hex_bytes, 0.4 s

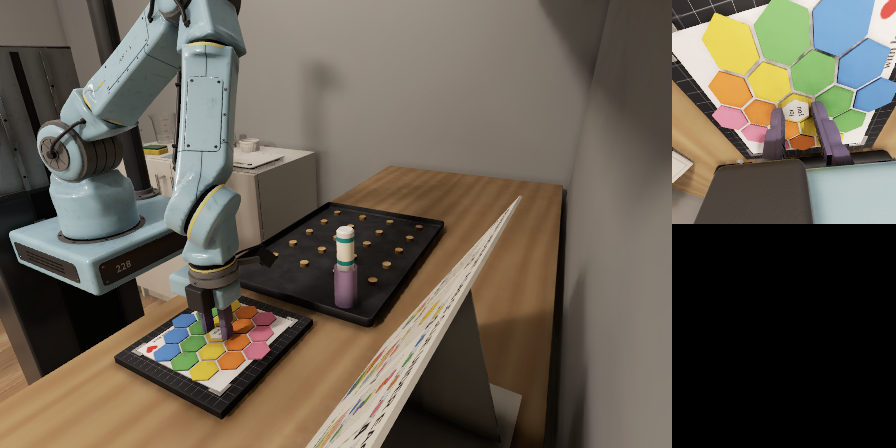R -176 374 485, 1 100 0, -88 1 48, 28. Base. Camera 1184, -1 39 92, 100 2 0

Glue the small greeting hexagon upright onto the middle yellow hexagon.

7FA7FE7AC800800800711800800800
